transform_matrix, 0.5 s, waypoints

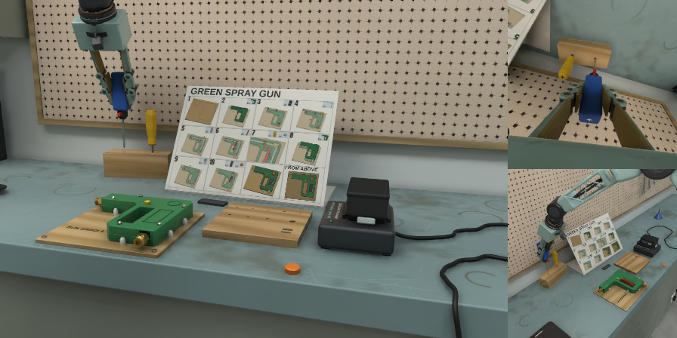R 1120 316 235, 49 9 -87, -17 98 0, 41. Camera -65 -395 349, 94 25 -24, 26 -97 1
matrix: -0.852 -0.175 0.493 1.120 -0.150 0.985 0.089 0.316 -0.501 0.002 -0.865 0.235; gripper: 0.041

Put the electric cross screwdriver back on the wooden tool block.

matrix: -0.852 -0.175 0.494 1.118 -0.150 0.985 0.089 0.315 -0.502 0.002 -0.865 0.201; gripper: 0.031
